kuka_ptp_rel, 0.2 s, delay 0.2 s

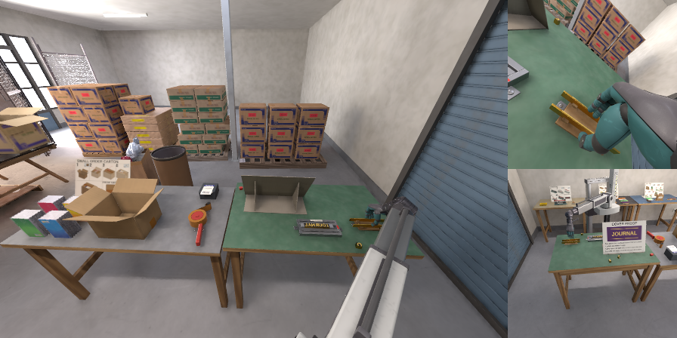R joints 61 89 240 28 -63 -50, 505 -652 71, 0 0 -100, 95 -31 0, 38, tips 15 17 122, 21 72 123, 4 68 123, -12 72 120, -27 73 108. Torso joints 582. Base. Camera 40 144 786, 83 -23 -51, -27 -96 0

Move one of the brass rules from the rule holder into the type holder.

PTP_REL {A1 0.15, A2 -0.17, A3 1.6, A4 0.10, A5 0.08, A6 -0.23}
GRIP(21.3)
SET_thumb({thumb_x 0.0, thumb_y 2.7, thumb_z 0.0})
SET_index({index_x 0.0, index_y -2.1, index_z 0.0})
SET_ring({ring_x 0.0, ring_y -1.4, ring_z 0.0})
